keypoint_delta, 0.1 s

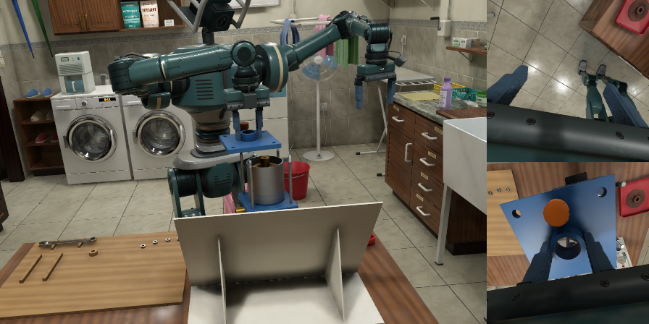R -5 304 1099, 0 100 1, 97 0 22, 46. L 397 295 1356, 0 100 0, -91 0 -41, 110. Base. Camera 1463, -2 33 95, 100 6 0

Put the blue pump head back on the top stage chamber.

R533502508511500502492500498 L500500501499499499499499499 B500500500
